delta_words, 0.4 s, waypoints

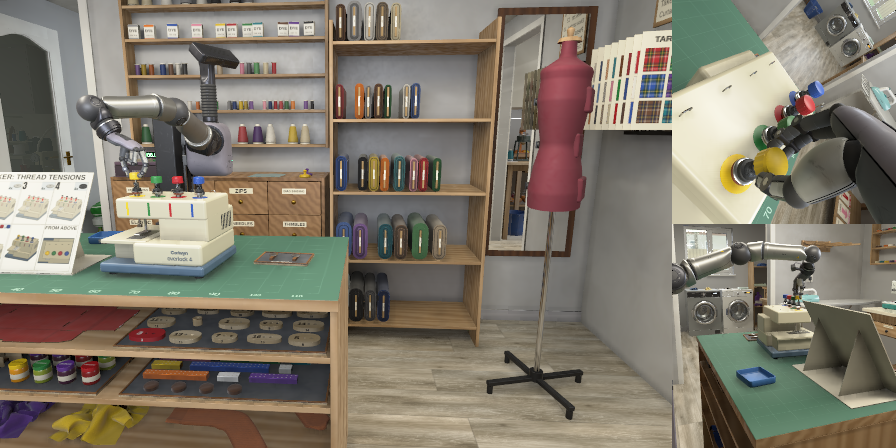R -558 119 1231, 1 100 -1, 100 -1 -8, 20, tips 13 22 104, 21 54 105, 5 55 105, -9 36 47. Base. Camera 388, 0 21 98, 100 0 0

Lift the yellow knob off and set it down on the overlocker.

R up 7 tipaway 0 close 15t502513496i498492498m500493497r500500500 B500500500
